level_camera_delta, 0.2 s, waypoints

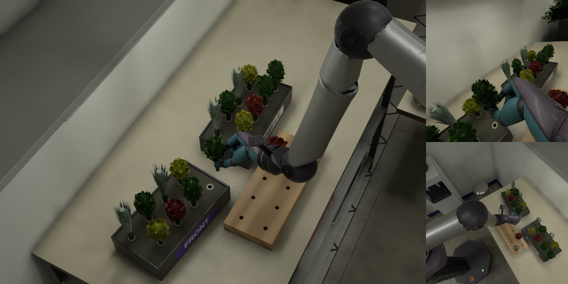R -51 1106 830, -80 60 -2, -3 0 100, 2, tips 15 33 124, 16 56 126, 7 44 65, -10 41 58, -21 38 54. Base. Camera 1257, -5 78 62, 100 6 0

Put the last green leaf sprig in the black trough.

R489511492498500501498t501507498i501490497m500500500r500500500l501500500
